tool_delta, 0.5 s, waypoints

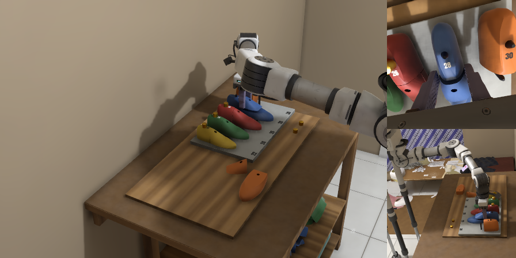R 150 853 1513, -2 100 2, 52 -1 86, 41. Base. Camera 928, -2 54 84, 100 4 0

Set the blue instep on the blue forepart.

R500500508500500500514 B500500500
